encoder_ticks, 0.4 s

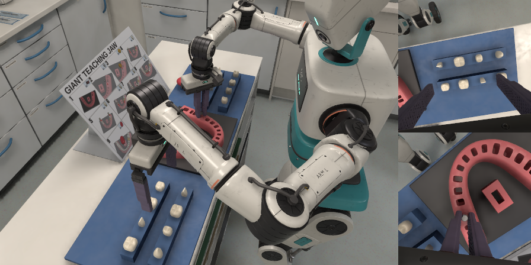R joints 97 17 -89 93 95 -93 129, 447 -34 72, 2 -2 -100, 80 60 0, 13. L joints 109 58 -88 87 100 -109 22, 474 365 182, 0 0 -100, 16 99 0, 128. Torso joints 354. Base. Camera 298 786 799, 13 -70 -70, -98 -19 0
3149,2247,1034,3107,3134,987,3514,13,3291,2708,1051,3038,3183,808,2294,128,354,0,0,2048

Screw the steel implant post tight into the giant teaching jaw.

3162,2246,1019,3107,3153,1001,3888,8,3292,2708,1052,3038,3183,807,2293,128,354,0,0,2048
